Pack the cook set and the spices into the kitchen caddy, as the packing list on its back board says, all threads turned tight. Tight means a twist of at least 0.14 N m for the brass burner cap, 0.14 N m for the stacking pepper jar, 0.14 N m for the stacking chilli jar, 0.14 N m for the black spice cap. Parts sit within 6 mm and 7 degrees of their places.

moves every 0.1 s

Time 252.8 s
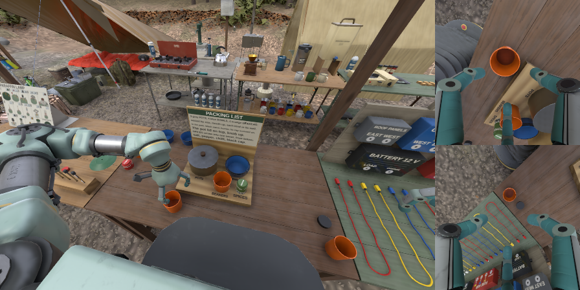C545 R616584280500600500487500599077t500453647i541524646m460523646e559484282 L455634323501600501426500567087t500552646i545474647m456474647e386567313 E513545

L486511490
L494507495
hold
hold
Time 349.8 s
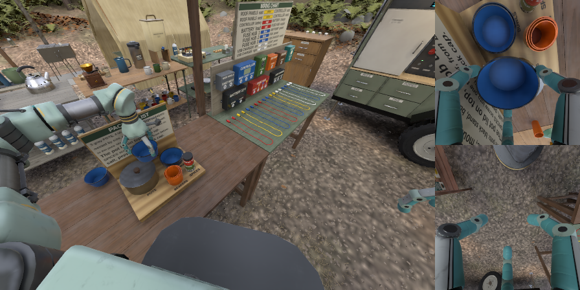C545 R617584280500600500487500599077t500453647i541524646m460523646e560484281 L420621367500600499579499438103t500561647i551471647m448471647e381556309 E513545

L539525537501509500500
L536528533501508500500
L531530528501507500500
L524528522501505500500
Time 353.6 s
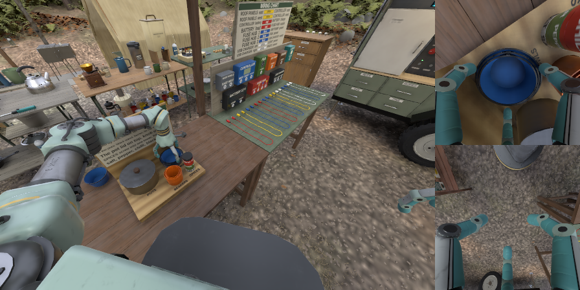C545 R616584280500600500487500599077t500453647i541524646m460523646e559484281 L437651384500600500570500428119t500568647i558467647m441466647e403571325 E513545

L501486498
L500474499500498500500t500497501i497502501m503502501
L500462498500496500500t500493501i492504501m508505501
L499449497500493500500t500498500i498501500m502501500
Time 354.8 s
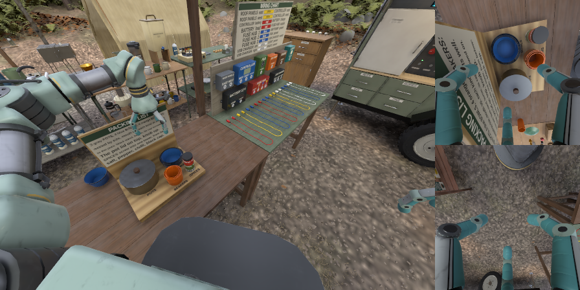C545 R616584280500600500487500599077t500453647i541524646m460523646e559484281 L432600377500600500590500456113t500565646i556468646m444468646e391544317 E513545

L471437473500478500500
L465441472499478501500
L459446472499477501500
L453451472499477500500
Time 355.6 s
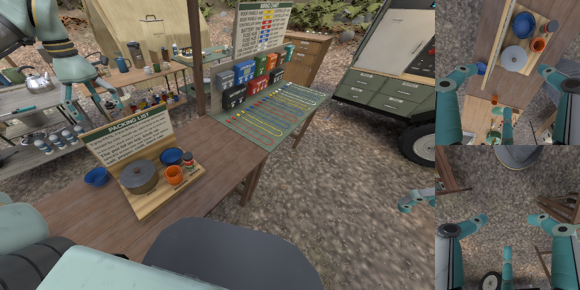C545 R617584280500600500487500599077t500453647i541524646m460523646e560484282 L399564360501600500599499513113t500565646i556468646m444468646e377530298 E513545

L431486488499476501500
L430495491500476501500
L430503493500476501500
L432514495500476501500
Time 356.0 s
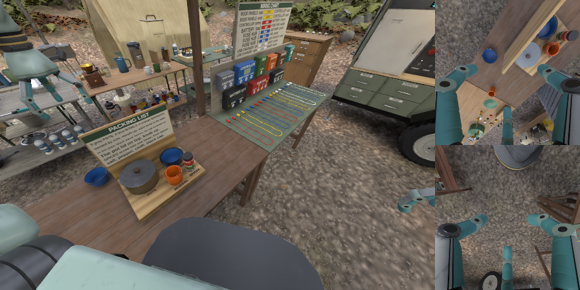C545 R617584280500600500487500599077t500453647i541524646m460523646e560484282 L378561358501600500593500537113t500565646i556468646m444468646e373530292 E513545

L436525496500476501500
L444538496500477501500
L454549495500477501500
L466558494500478501500
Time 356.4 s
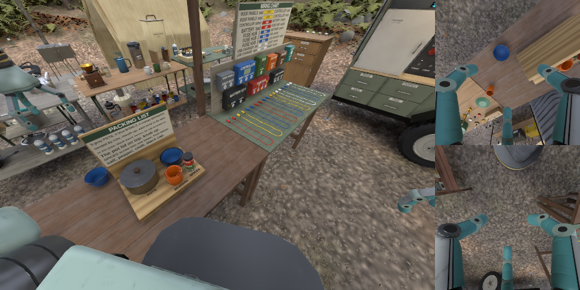C545 R617584280500600500487500599077t500453647i541524646m460523646e560484282 L357571357501600499579500562113t500565646i556468646m444468646e371536292 E513545

L478565494500478501500
L486569494501479501500
L493571494501480501500
L496572495501480500500
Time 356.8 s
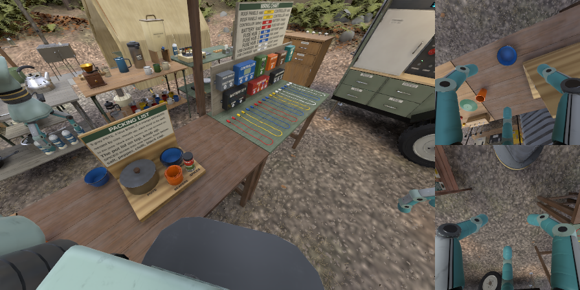C545 R617584280500600500487500599077t500453647i541524646m460523646e560484282 L348598355500600499558501581113t500565646i556468646m444468646e367548288 E513545

L499572496501481500500
L500572496501482500500
L501570497501484500500
L501564497501487500500
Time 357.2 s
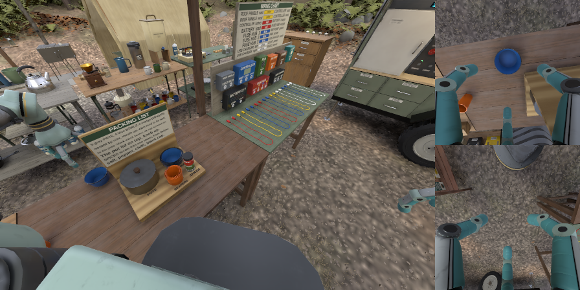C545 R617584280500600500487500599077t500453647i541524646m460523646e560484282 L348620355500600499541501591113t500565646i556468646m444468646e367555287 E513545

L501554498501490500500
L501543498501492500500
L501535498501494500500
L501524498500496500500
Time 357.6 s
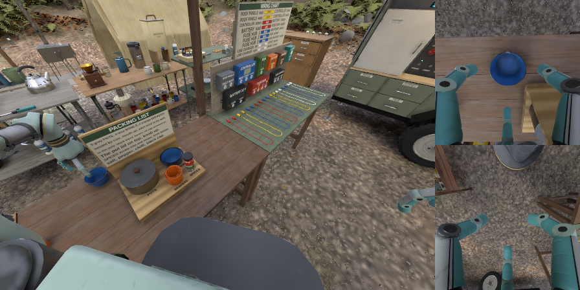C545 R617584280500600500487500599077t500453647i541524646m460523646e560484282 L348639354500600499530500595113t500565646i556468646m444468646e368560290 E513545

L501513498500498501500
hold
hold
hold
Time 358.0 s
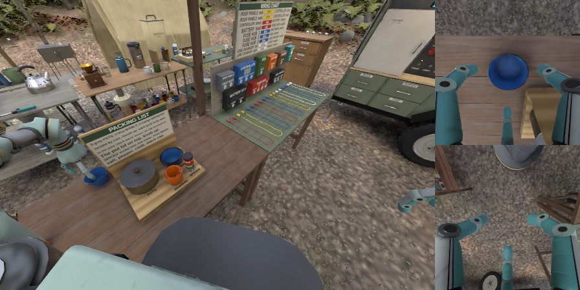C545 R617584280500600500487500599077t500453647i541524646m460523646e560484282 L348644354500600499527501596113t500565646i556468646m444468646e369561291 E513545

hold
hold
L502504499
L502511499501500500500
L502520499
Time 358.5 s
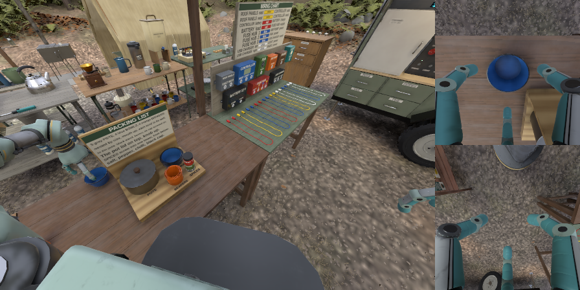C545 R617584280500600500487500599077t500453647i541524646m460523646e560484282 L348646354500600500527501596113t500565646i556468646m444468646e369562291 E513545

L502524499
L502524499
L502521499
L501515499
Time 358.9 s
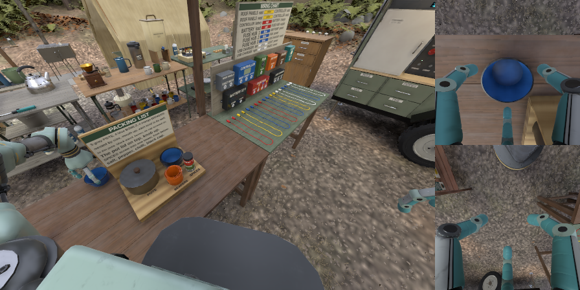C545 R617584280500600500487500599077t500453647i541524646m460523646e560484282 L348655354500600500527500596113t500565646i556468646m444468646e371565294 E513545

L501511499
hold
L500502498
hold
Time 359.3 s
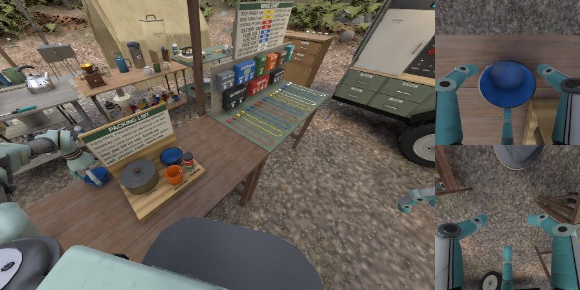C545 R617584280500600500487500599077t500453647i541524646m460523646e560484282 L348658354500600500527500596113t500565646i556468646m444468646e372567295 E513545

Lt500493500i496502500m504502500
Lt500485500i489506500m511506500
Lt500487500i489506500m511506500
Lt500493500i495503500m505503500
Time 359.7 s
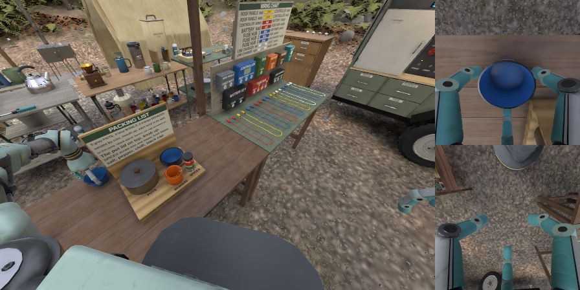C545 R617584280500600500487500599077t500453647i541524646m460523646e560484282 L348658354500600500527500596095t500554646i548472646m451471646e372567295 E513545

Lt500507500
Lt500503500i493504500m507505500
Lt500497500i489506500m511507500
Lt500494500i488507499m512507499
hold
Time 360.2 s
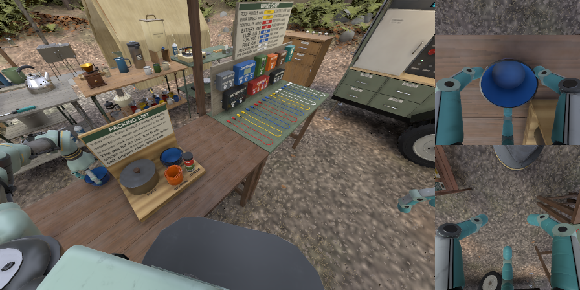C545 R617584280500600500487500599077t500453647i541524646m460523646e560484282 L348658354500600500527500596093t500558647i546474646m453474646e372567295 E513545

Lt500494500
Li490505500m510505500
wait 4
L501497498
hold
hold
hold
L501491499
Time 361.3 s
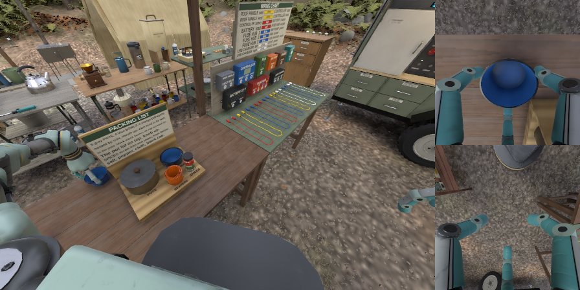C545 R617584280500600500487500599077t500453647i541524646m460523646e560484282 L348658354500600500527500596093t500558647i546474647m453474647e372567295 E513545

L501483499
L501470499500502500500
L501459498500505500500
L501446499500509499500
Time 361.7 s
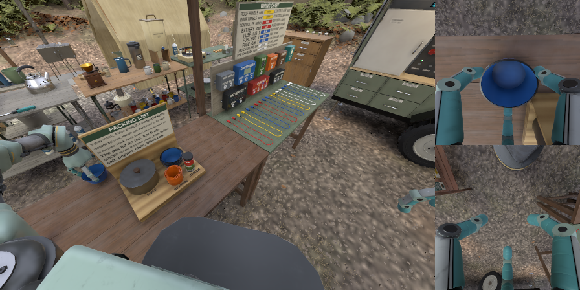C545 R617584280500600500487500599077t500453647i541524646m460523646e560484281 L348650354500600500529500596093t500558647i546474647m453474647e370563292 E513545

L501436499500512499500
L501428500500515500500
L501424500500517500500
L501422500500518500500
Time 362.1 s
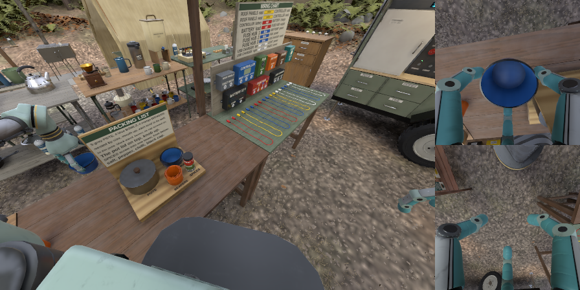C545 R617584280500600500487500599077t500453647i541524646m460523646e560484282 L348627355500600500545500589093t500558647i546474647m453474647e366556287 E513545

L502422500500519500500
L503423501500521500500e504477507
L505423501499522500500e508474510
L508424502499523500500
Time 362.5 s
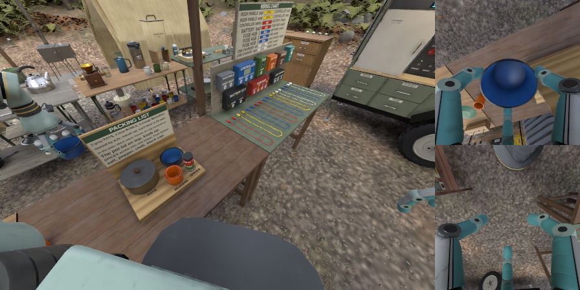C545 R617584280500600500487500599077t500453647i541524646m460523646e560484282 L348605355500600501562499578093t500558647i546474647m453474647e367550287 E513545

L512425501499523500500
L520426502500524500500
L528430502500525500500
L540438501500526500500
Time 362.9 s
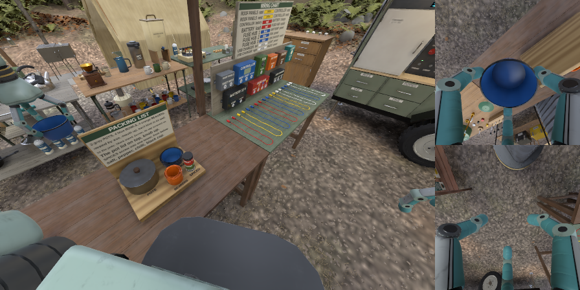C545 R617584280500600500487500599077t500453647i541524646m460523646e560484281 L353579356500600500581500558093t500558647i546474647m453474647e370538290 E513545

L551448501500526500500e512466506
L561460501500526500500e510473504
L567472501500526500500
L571484502500527500500
